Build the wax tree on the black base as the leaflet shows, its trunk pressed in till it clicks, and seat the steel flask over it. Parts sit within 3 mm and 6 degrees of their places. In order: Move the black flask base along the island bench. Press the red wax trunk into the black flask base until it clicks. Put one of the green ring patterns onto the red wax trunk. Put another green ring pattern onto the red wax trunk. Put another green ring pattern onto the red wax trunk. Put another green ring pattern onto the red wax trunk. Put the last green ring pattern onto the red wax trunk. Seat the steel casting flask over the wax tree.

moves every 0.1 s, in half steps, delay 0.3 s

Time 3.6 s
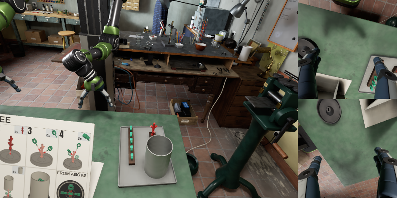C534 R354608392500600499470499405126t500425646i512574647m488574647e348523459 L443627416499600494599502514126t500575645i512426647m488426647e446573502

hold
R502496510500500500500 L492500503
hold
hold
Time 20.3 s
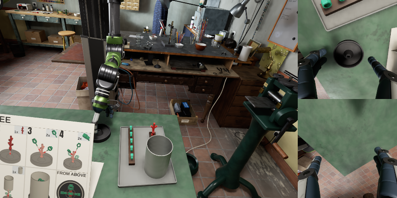C534 R313608390500600500446499416126t500425646i512574647m488574647e324523455 L458637396500600500469500405099t500559646i512443647m488443647e455585499

L564480501501488498500t500489500i500512500m500511500
L564480501501486498500t500489500i500512500m500512500
L564480501500486500500t500498500i500502500m500502500
L564480502500488500500t500494499i500504499m500504499
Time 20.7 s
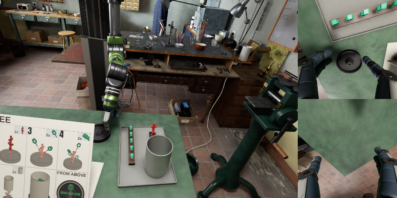C534 R314608390500600500446499416126t500425646i512574647m488574647e324523455 L468634395500600501476500403071t500545646i512457647m488456647e456585498

L564480502500488500500t500499500i500501500m500501500
L564480502499488497500t500496500i500504500m500504500
L564480502499488497500t500497500i500502500
L564480502501488498500i500502500
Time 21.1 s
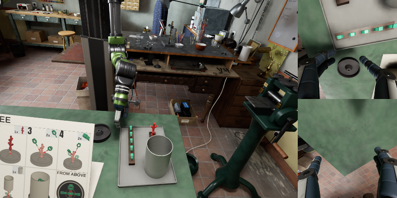C534 R314608390500600500446499416126t500425646i512574647m488574647e324523455 L479631395500600501483501401057t500538645i512464646m488463647e458584496

L563478504500488500500t500493499i500505499m500505499
L563478504500488500500t500499500i500501500m500501500
L564478505500488500500t500501500
L563480504500488500500
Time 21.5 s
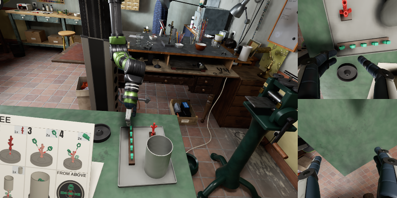C534 R314608390500600500446499416126t500425646i512574647m488574647e324523455 L490628395500600501490501400051t500534645i512467646m488466647e461584493

L563480504498486499500
L563478504499486497500i500499500
L564480505499486497500
L564480507500486500500
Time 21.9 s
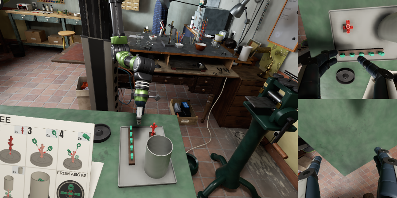C534 R314608390500600500446499416126t500425646i512574647m488574647e324523455 L501625396500600501497501400049t500534645i512468646m488467647e464583491

L557484506500486500500
L548486506500488500500
L536492504500490500500
L525494503500492500500
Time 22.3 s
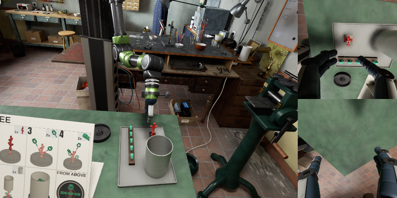C534 R314608390500600500446499416126t500425646i512574647m488574647e324523455 L511622396500600500505500400050t500534645i512467646m488467647e468582488

hold
L505498503
hold
hold
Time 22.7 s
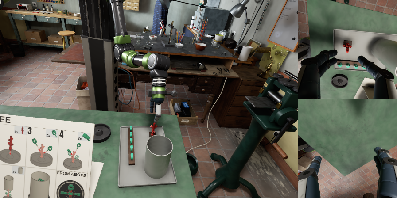C534 R314608390500600500446499416126t500425646i512574647m488574647e324523455 L517621396500600500511500401050t500534645i512467646m488467647e471581486

hold
L497518501t500495500i500505500m500505500
L497538501498502499500
L497560501m500505500
L496570503t500495500i500505500m500505500
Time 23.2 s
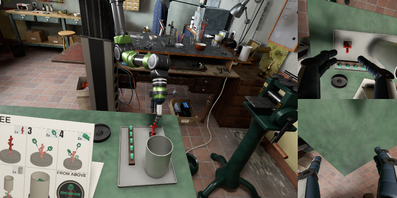C534 R314608390500600500446499416126t500425646i512574647m488574647e324523455 L518621396500600500512500401049t500534645i512467646m488467647e471580486

L498566504t500495500i500505500m500505500
L498556504t500495500m500505500
L499540502t500495500i500505500m500505500
L499526502t500495500i500504500m500505500
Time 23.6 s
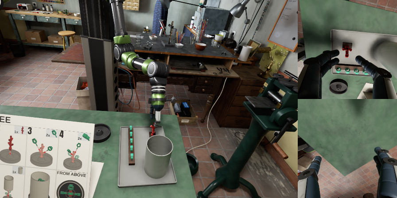C534 R314608390500600500446499416126t500425646i512574647m488574647e324523455 L518629396500600500511500401039t500529645i512472646m488473647e470581487

Lt500495500i500504500m500505500
L499504502500500500500t500495500i500504500m500505500
Lt500495500i500504500m500505500
Lt500495500i500504500m500505500
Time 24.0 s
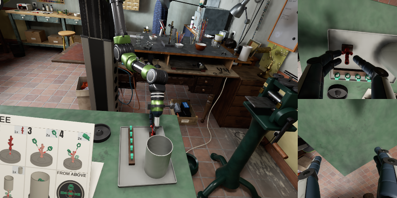C534 R314608390500600500446499416126t500425646i512574647m488574647e324523455 L518638396500600500511500401026t500522645i512478646m488479647e470581488

Lt500495500i500504500m500505500
Lt500495500i500504500m500505500
Lt500495500i500504500m500505500
Lt500495500i500504500m500505500
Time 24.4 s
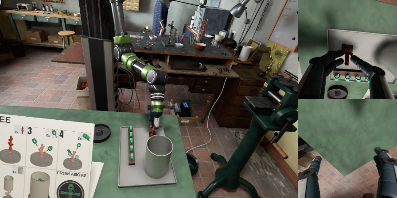C534 R314608390500600500446499416126t500425646i512574647m488574647e324523455 L518638396500600500511500401015t500516645i512483646m488485647e470581487

Lt500500501i500505500m500501500
Lt500499500i500501500m500502499
Lt500495498i500502499m500504498
Lt500491496i500504498m500507497
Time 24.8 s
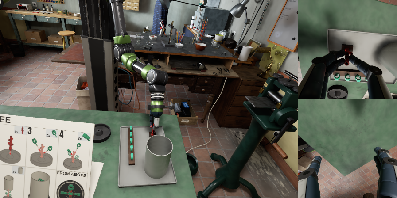C534 R314608390500600500446499416126t500425646i512574647m488574647e324523455 L518638396500600500511500401007t500512646i512486647m488489647e470581487

Lt500490495i500506497m500507497
hold
L498492504i500506498m500508497
L498486504t500492497
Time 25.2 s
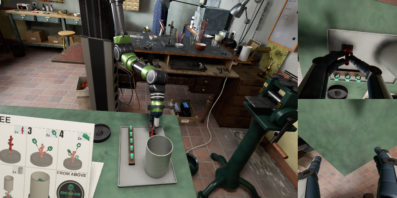C534 R314608390500600500446499416126t500425646i512574647m488574647e324523455 L518638396500600500511500401005t500511645i512487647m488489647e470581487

L498476504
L499468502
L499460502
L495452502498500499500
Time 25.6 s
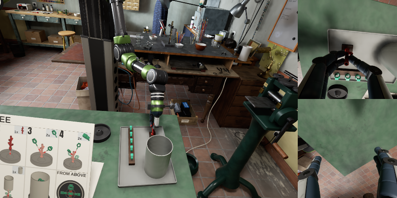C534 R314608390500600500446499416126t500425646i512574647m488574647e324523455 L518637396500600500511500401005t500510645i512487646m488489647e470581488

L476448499493504496500
L449446495486508493500
L420446490482512491500
L398446485480514490500
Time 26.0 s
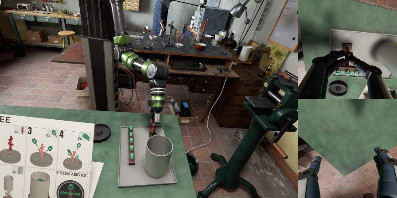C534 R314608390500600500446499416126t500425646i512574647m488574647e324523455 L517631396501600499511499401005t500510645i512487646m488489647e470581488

L385450485481516493500
L378458484483518494500
L375474487487520498500
L374490489495522502500
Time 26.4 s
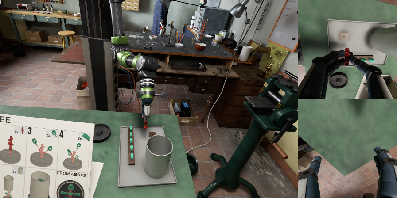C534 R314608390500600500446499416126t500425646i512574647m488574647e324523455 L505622393505599489504489401005t500510645i512487646m488489647e464583493

L374508489503524504500
L374518489507524504500
L375528487513526504500
L377532486516526504500
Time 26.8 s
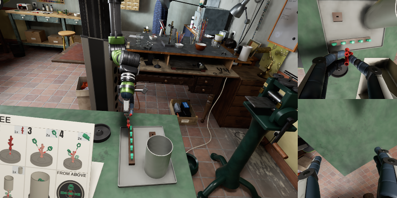C534 R313608390500600500446499416126t500425646i512574647m488574647e324523455 L486618391506598483494483402005t500510645i512487646m488489647e458585499

L392532484518524504500
L409530486519520503500i500507497
L434524490517514502500
L456518494513510502500
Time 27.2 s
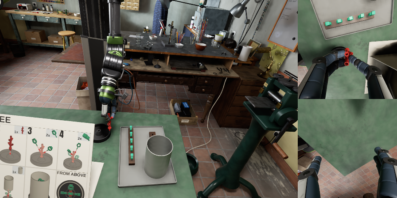C534 R314608390500600500446499416126t500425646i512574647m488574647e324523455 L463623388502599490478490403005t500510645i512487646m488489647e456585497

L477512497508506502500
hold
hold
L499498502
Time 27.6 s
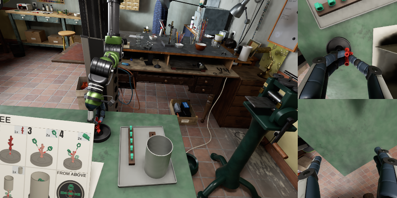C534 R313608390500600500446499416126t500425646i512574647m488574647e324523455 L453627386501600498471499404005t500510645i512488646m488489647e454583490

hold
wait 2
L497498534499510502500
L493498564498518504500
L494502566500518504500
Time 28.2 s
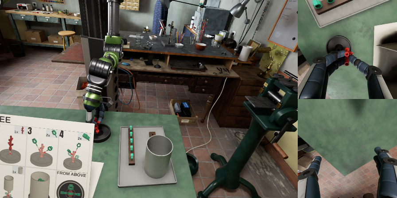C534 R313608390500600500446499416126t500425646i512574647m488574647e324523455 L451628386500600500469500405005t500510645i512488646m488489647e454583489

L496506545
L498510521501506503500
L498516508
L500518504
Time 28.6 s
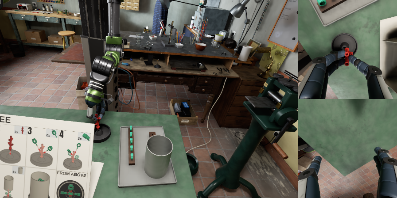C534 R313608390500600500446499416126t500425646i512574647m488574647e324523455 L450628394498600500462499408005t500510645i512488646m488489647e454585496

L500520504
L500516504
L500512504
hold
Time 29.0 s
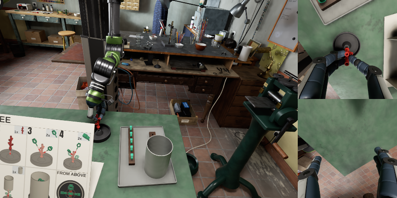C534 R313608390500600500446499416126t500425646i512574647m488574647e324523455 L450631396497600500460499408005t500510645i512488646m488489647e454585498

hold
hold
hold
hold
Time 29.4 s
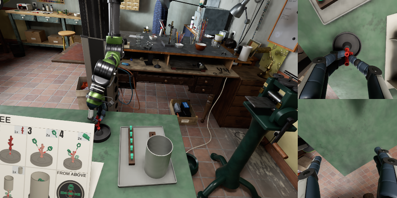C534 R313608390500600500446499416126t500425646i512574647m488574647e324523455 L450633396497600500460499408005t500510645i512488646m488489647e454585498

L501500503
L502502501
L500502500500502500500
L500502500
L499502502
hold
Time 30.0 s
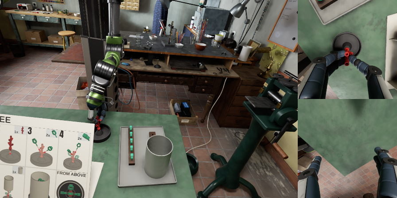C534 R313608390500600500446499416126t500425646i512574647m488574647e324523455 L450633396497600500460499408005t500510645i512488646m488489647e454585498

L501502503
L501502503
L501504503
L499504502
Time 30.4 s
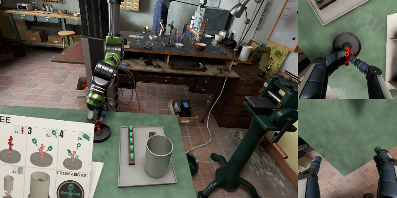C534 R313608390500600500446499416126t500425646i512574647m488574647e324523455 L450634396497600500459499409005t500510645i512488646m488489647e454585498

L499506502
L499506502
L499508502
L499508502
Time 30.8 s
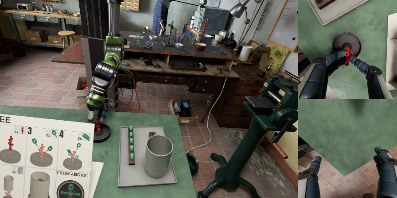C534 R313608390500600500446499416126t500425646i512574647m488574647e324523455 L450635396497600500459499409005t500510645i512488646m488489647e454585498

L501508503
L501504503
hold
L499498502
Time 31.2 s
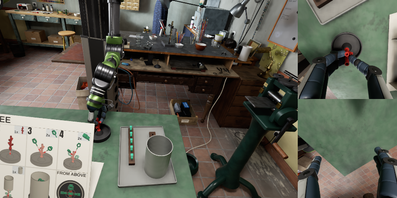C534 R313608390500600500446499416126t500425646i512574647m488574647e324523455 L450636396497600500459499409005t500510645i512488646m488489647e454585498

hold
hold
hold
hold
hold
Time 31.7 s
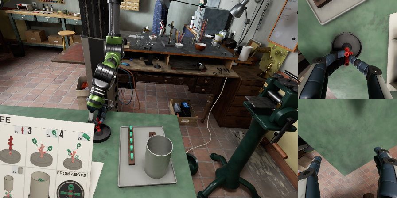C534 R313608390500600499446499416126t500425646i512574647m488574647e324523455 L450636396497600500459499409005t500510645i512488646m488489647e454585498

Lt500490496i500508497m500510496
L501500503t500483492i500514495m500515494
L500508504t500479488i500517492m500519491
L502516505
L502520505501498498500t500480489i500517492
L502522505t500481490
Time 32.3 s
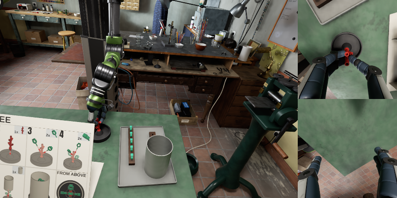C534 R313608390500600500446499416126t500425646i512574647m488574647e324523455 L450636396497600500459499409004t500510645i512488646m488490647e454585498

L500522504
hold
L502512505t500480490i500516494
L502506505
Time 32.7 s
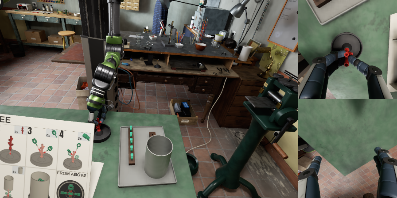C534 R313608391500600499446499416126t500425646i512574647m488574647e324523455 L450637396498600500460499408002t500509644i512488645m488490646e454585498

L502500505
L502496505500500500500
hold
hold
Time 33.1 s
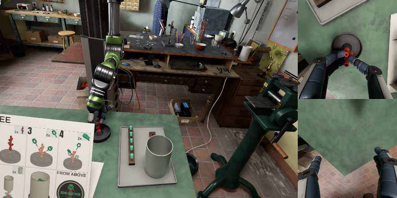C534 R313608391500600499446499416126t500425646i512574647m488574647e324523455 L450637396498600500460499408002t500509644i512488646m488490646e454585498

hold
hold
Lt500489495i500509496m500509496
Lt500501500i500501500m500501500
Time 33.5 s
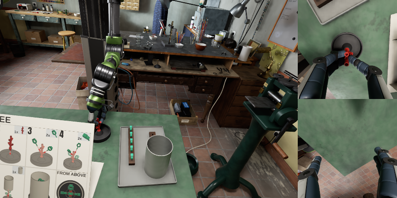C534 R313608390500600500446500416126t500425646i512574647m488574647e324523455 L450637396498600500460500408003t500509644i512488646m488490646e454585499

Lt500501500i500499500m500499500
Lt500502500i500497500m500497500
Lt500503500i500496500m500496500
Lt500508500i500492500m500491500
Lt500518500i500486500m500485500
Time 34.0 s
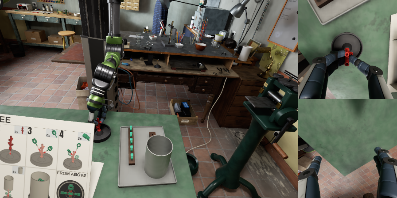C534 R313608390500600499446499416126t500425646i512574647m488574647e324523455 L450637396498600500460500408007t500512645i512487646m488489647e454585499

Lt500514501i500489500
hold
Li500497500
Lt500501500
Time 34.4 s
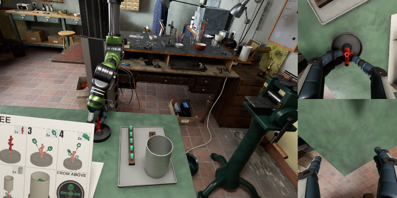C534 R313608390500600500446499416126t500425646i512574647m488574647e324523455 L450637396498600500460500408029t500523645i512477646m488478647e454585499

hold
L499496502
L499490502
L499474502
L501454503
L509440500504506502500
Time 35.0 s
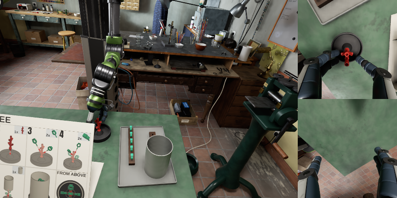C534 R313608390500600500446499416126t500425646i512574647m488574647e324523455 L450637396498600500460500408039t500529645i512472646m488472647e454585499

L523432494511516501500
L550442494520528501500
L582464496526536502500
L606494506530540502500
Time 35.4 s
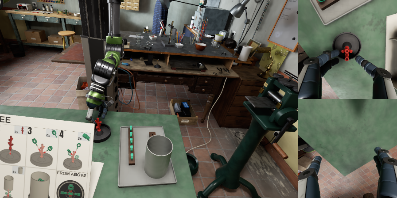C534 R313608390500600500446499416126t500425646i512574647m488574647e324523455 L450631396498600501460500409039t500529645i512472646m488472647e454585498

L617518516530542502500
L616536522530542502500
L615548525530542503500
L602554524529540505500
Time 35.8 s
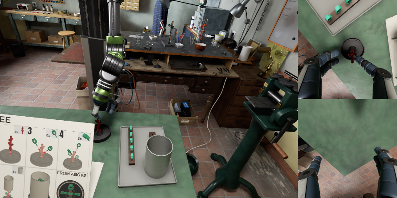C534 R313608390500600500446499416126t500425646i512574647m488574647e324523455 L462624396499599514444511418039t500529645i512472646m488472647e458582487

L581556520524536505500
L556548514520530505500
L533538510513522506500
L515524505507514504500
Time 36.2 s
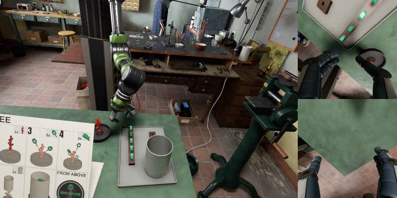C534 R314608390500600499446499416126t500425646i512574647m488574647e324523455 L479631399502596529428521434039t500529645i512472646m488472647e466577476

hold
hold
hold
L498498504500500500500
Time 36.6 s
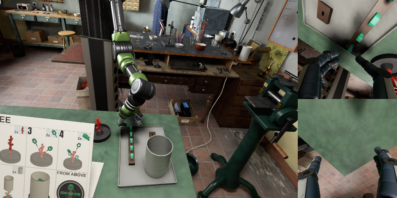C534 R314608390500600500446499416126t500425646i512574647m488574647e324523455 L489639401504592539417524451039t500529645i512472646m488472647e471573469

hold
hold
L498512504500502500500t500495500i500505500m500505500
L498524504500504500500
L498528504m500505500
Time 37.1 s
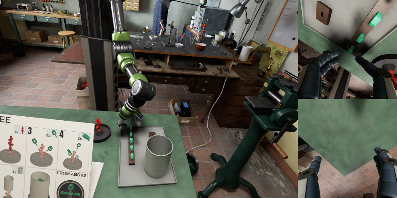C534 R314608390500600500446499416126t500425646i512574647m488574647e324523455 L489640401504592539416525452039t500529645i512472646m488472647e471573468

L498522504t500495500i500505500m500505500
Li500505500m500505500
Lt500496500m500505500
Lt500495500i500505500m500505500
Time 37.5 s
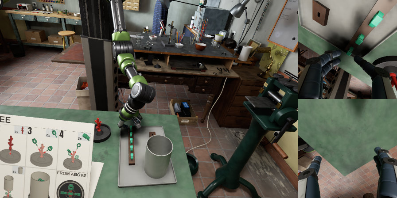C534 R314608390500600500446499416126t500425646i512574647m488574647e324523455 L489643401505592540415525453031t500524645i512476646m488477647e471572468

Li500505500m500505500
Lt500496500m500505500
Lt500495500i500505500m500505500
Li500505500m500505500
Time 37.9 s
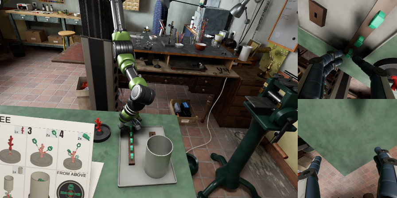C534 R314608390500600500446499416126t500425646i512574647m488574647e324523455 L489645401505592540415525453020t500519645i512481646m488482647e471572468

Lt500495500i500505500m500505500
Lt500495500i500505500m500505500
Lt500495500i500505500m500505500
Lt500501500i500500499m500505500
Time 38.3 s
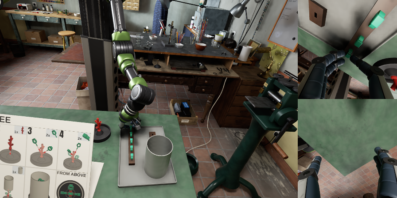C534 R314608390500600500446499416126t500425646i512574647m488574647e324523455 L489645401505592539415525453011t500515645i512486646m488487647e471572468

Lt500497498i500504498m500502499
L499494502t500495497i500506497m500502498
L499488502i500505498
L498478504i500506498m500501499
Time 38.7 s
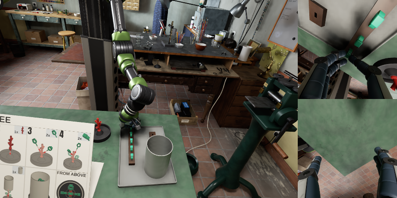C534 R314608390500600500446499416126t500425646i512574647m488574647e324523455 L489645401505592539415525453003t500511646i512489647m488493647e471572468

L498470504
L498462504t500496499
L496458503499502502500
L488462507490506502500
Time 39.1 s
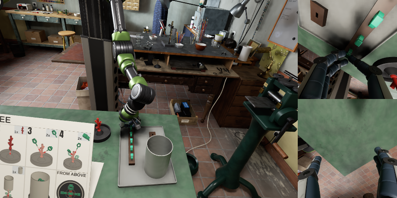C534 R314608390500600500446499416126t500425646i512574647m488574647e324523455 L489643401505592539415525453001t500510645i512489647m488495645e471572468

L476466513479512503500
L452472521465520503500
L430472528457526506500
L409478535453528506500
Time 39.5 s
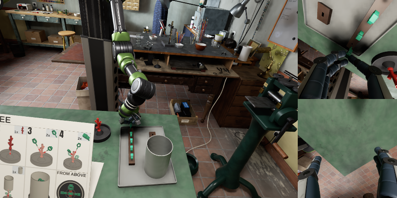C534 R314608390500600500446499416126t500425646i512574647m488574647e324523455 L488637401505592538415523454001t500510645i512489647m488495645e470573470

L398486539450530506500
L392494538447532507500
L394500534447532507500
L405504525452528507500
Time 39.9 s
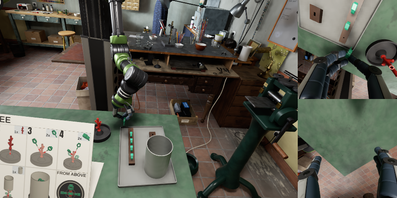C534 R314608390500600500446499416126t500425646i512574647m488574647e324523455 L478633404506599516409512461001t500510645i512489647m488495645e463581485

L421506515459524506500
L445506507469518505500
L466506501477512502500
hold
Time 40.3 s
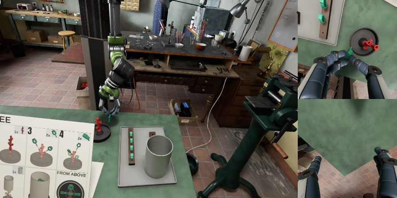C534 R313608390500600500446499416126t500425646i512574647m488574647e324523455 L461633409503599485403499477001t500510645i512489647m488496645e456586505

L494502499493504501500
L497500501
hold
hold
